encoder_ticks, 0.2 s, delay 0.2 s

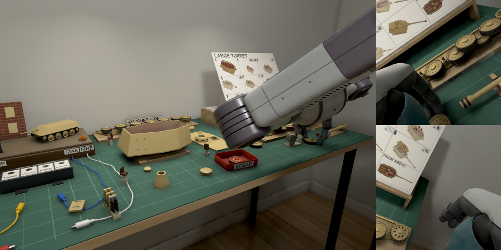R joints 59 60 -27 129 -132 89 -133, 628 -293 221, 0 0 -100, 100 0 0, 119, tips 21 -14 152, 30 130 154, 6 130 155. L joints 69 32 -77 129 13 -105 89, 530 -1 21, 0 0 -100, -98 -19 0, 44, tips 21 -23 153, 30 -87 155, 5 -87 154. Torso joints 462. Camera -134 773 331, 89 -35 -28, -36 -93 1
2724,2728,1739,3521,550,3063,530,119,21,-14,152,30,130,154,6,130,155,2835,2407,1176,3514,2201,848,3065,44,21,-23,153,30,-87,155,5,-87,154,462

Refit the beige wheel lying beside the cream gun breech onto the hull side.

2723,2727,1739,3520,550,3061,529,119,21,-14,152,30,130,154,6,130,155,2865,2394,1208,3532,2241,804,3052,28,22,-30,152,30,-83,154,5,-84,153,462
